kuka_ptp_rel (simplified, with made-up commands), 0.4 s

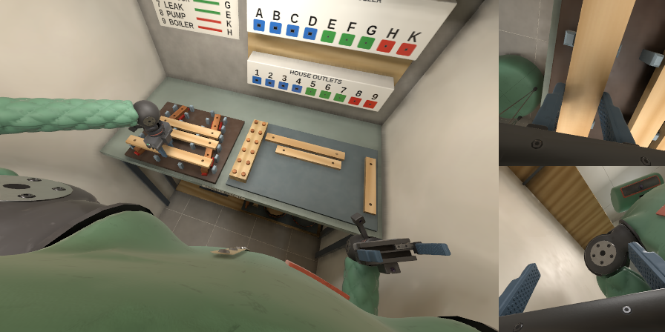R joints -33 4 0 133 0 91 21, 270 -245 1220, -19 5 98, -39 91 -12, 110. L joints 32 85 -66 122 67 -65 -49, 490 516 941, 0 0 -100, 100 -1 0, 41. Torso joints 887. Base. Camera 120 27 1631, 50 16 -85, 31 -95 0

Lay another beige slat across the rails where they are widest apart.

L: PTP_REL {A1 0.05, A2 -0.22, A3 0.05, A4 0.04, A5 -0.09, A6 -0.23, A7 0.18}
L: GRIP(31.3)
